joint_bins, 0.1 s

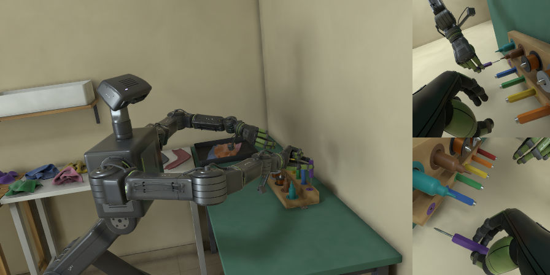R joints 91 14 -100 81 10 -21 8, 655 112 164, 95 12 -27, -12 99 3, 13, tips 15 33 124, 24 61 125, 6 62 125, -10 42 56, -22 41 51. L joints 70 88 -74 109 -30 19 41, 531 343 176, 94 -1 -34, -2 100 -9, 29, tips 15 -25 125, 24 -69 126, 7 -69 125, -10 -40 66, -21 -39 60. Torso joints 276. Base. Camera 521 -1097 663, -18 94 -29, 98 15 -12

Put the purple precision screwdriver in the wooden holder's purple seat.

126 123 128 125 123 127 127 0 128 128 128 128 128 128 128 128 128 128 128 128 128 128 128 128 128 128 128 128 128 128 77 128 128 128 128 128 128 128 128 128 128 128 128 128 128 128 128 128 128 128
